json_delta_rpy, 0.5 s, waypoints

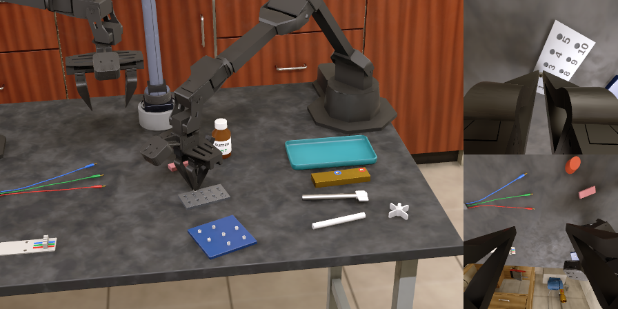R 268 -112 992, 1 -3 -100, -5 100 -3, 66. L 348 44 825, 0 0 -100, 83 56 0, 5. Camera 1692 -71 1690, -85 12 -51, 16 99 -3

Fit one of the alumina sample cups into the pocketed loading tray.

{"right": {"position": {"x": 0.0, "y": 0.1, "z": 0.0}, "rotation": {"roll": 0.1, "pitch": 0.0, "yaw": 0.0}}, "left": {"position": {"x": 2.4, "y": -4.9, "z": -5.0}, "rotation": {"roll": -0.1, "pitch": -0.1, "yaw": 0.0}, "grip": 0.00}}
